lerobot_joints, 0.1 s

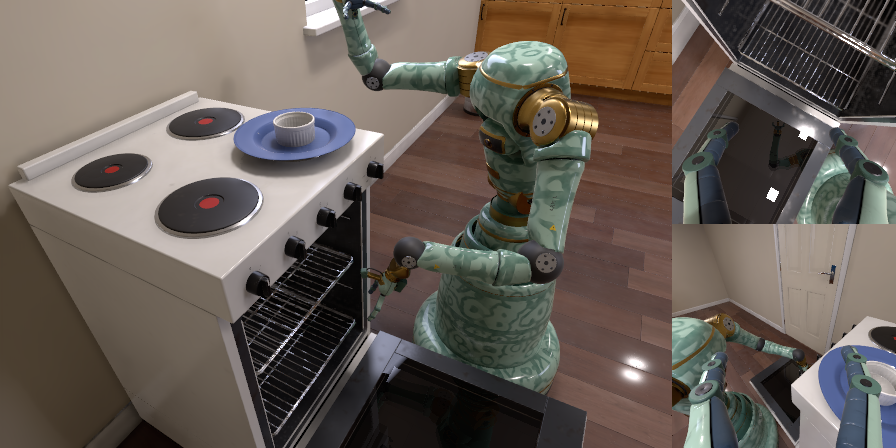R joints 87 38 -6 89 -51 99 -108, 367 -162 584, -7 97 -21, 100 7 -1, 83, tips 0 -50 96, 0 49 97. L joints 28 34 -28 96 35 -69 98, 469 185 48, 43 -15 -89, -32 -95 1, 70, tips 0 41 96, 0 -40 97. Torso joints 212. Camera 680 842 783, -17 -79 -59, -97 24 -5
{"right_j1.pos": 87.3, "right_j2.pos": 38.2, "right_j3.pos": -6.4, "right_j4.pos": 89.4, "right_j5.pos": -51.2, "right_j6.pos": 98.5, "right_j7.pos": -107.7, "right_grip.pos": 100, "right_thumb_x.pos": 0.0, "right_thumb_y.pos": -49.5, "right_thumb_z.pos": 96.4, "right_index_x.pos": 0.0, "right_index_y.pos": 49.0, "right_index_z.pos": 96.9, "left_j1.pos": 28.1, "left_j2.pos": 33.7, "left_j3.pos": -27.5, "left_j4.pos": 95.8, "left_j5.pos": 34.5, "left_j6.pos": -68.7, "left_j7.pos": 97.8, "left_grip.pos": 84, "left_thumb_x.pos": 0.0, "left_thumb_y.pos": 40.8, "left_thumb_z.pos": 96.4, "left_index_x.pos": 0.0, "left_index_y.pos": -39.8, "left_index_z.pos": 97.2, "t1.pos": 211.8}

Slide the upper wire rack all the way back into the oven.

{"done": true}
